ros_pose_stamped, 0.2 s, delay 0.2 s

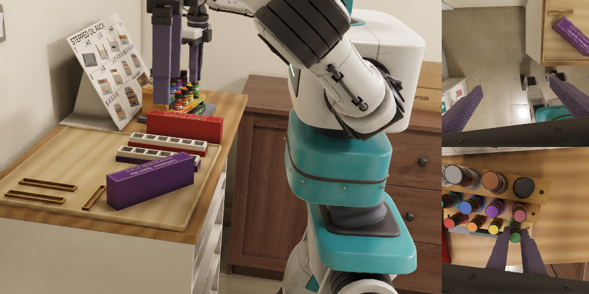R 387 -616 116, 0 0 -100, -32 -95 0, 20. L 370 239 368, 0 0 -100, 0 -100 0, 128. Base. Camera 267 1065 631, 1 -91 -41, -100 -4 6
right_pose: {position: {x: 0.3870, y: -0.6158, z: 0.1165}, orientation: {x: -0.987, y: 0.161, z: 0.000, w: 0.000}}
right_gripper: {position: 0.0203}
left_pose: {position: {x: 0.3697, y: 0.2388, z: 0.3680}, orientation: {x: 1.000, y: 0.001, z: 0.000, w: 0.000}}
left_gripper: {position: 0.1280}
base: {forward: 0.0000, left: 0.0000, turn_left: 0.000}

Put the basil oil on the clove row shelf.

right_pose: {position: {x: 0.3866, y: -0.6151, z: 0.1090}, orientation: {x: -0.987, y: 0.161, z: 0.000, w: 0.000}}
right_gripper: {position: 0.0087}
